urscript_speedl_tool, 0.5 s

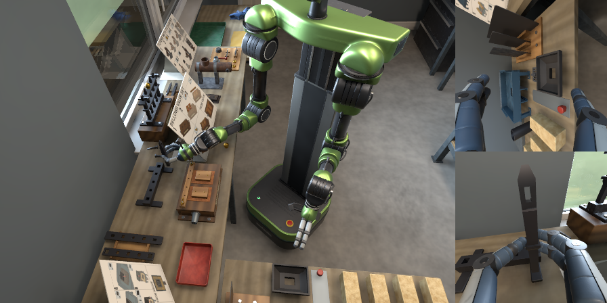R -366 1067 889, -93 29 20, 20 -2 98, 13, tips 0 -15 144, 12 14 146, -12 15 146. L 211 1120 464, -38 56 -74, 18 83 53, 126, tips 0 75 145, 12 -74 147, -12 -74 147. Base. Camera 1214, -5 77 64, 100 6 0

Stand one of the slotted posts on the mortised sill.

speedl(in_tool([0.020, -0.006, 0.067, -0.03, 0.03, 0.01]), a=5) # right
rq_move(255) # right
set_thumb([0.000, 0.000, 0.000]) # right
set_index([0.000, 0.000, 0.000]) # right
set_middle([0.000, 0.000, 0.000]) # right
speedl(in_tool([0.000, 0.000, 0.000, 0.00, 0.00, 0.00]), a=5) # left
rq_move(0) # left
set_thumb([0.000, 0.000, 0.000]) # left
set_index([0.000, 0.000, 0.000]) # left
set_middle([0.000, 0.000, 0.000]) # left
set_base([0.000, 0.000, 0.000])
